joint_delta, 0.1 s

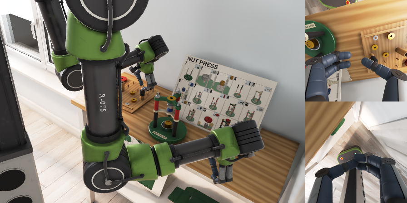R joints 18 -7 108 41 -99 96, 422 -255 120, 0 0 -100, -28 -96 0, 0, tips 0 -4 128, 12 4 130, -12 5 130. L joints -1 3 101 -42 -104 -94, 475 291 142, 1 2 -100, -10 99 1, 22, tips 0 20 130, 12 -19 131, -12 -19 130. Torso joints 771. Base. Camera -88 -629 770, 47 70 -55, 85 -52 7

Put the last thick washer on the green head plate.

Rt500500500i500500499m500499500 L578506439519453639501t500500500i500500500m500500500 B500500500
